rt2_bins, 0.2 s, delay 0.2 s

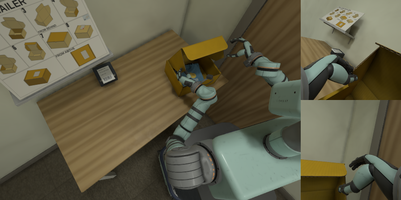R 491 -212 308, 64 39 -66, 76 -45 47, 57, tips 13 5 105, 18 74 105, 4 74 105. L 497 23 200, 94 -24 -24, -24 -97 0, 0, tips 13 -32 105, 18 -46 106, 4 -44 106. Base. Camera 66 353 897, 40 -14 -91, -28 -96 3

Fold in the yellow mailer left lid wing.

0 130 131 131 117 132 134 76 128 128 128 128 128 128 128 128 128 128 128 128 128 127 127 255 128 128 128 128 128 128 128 128 128 128 128 128
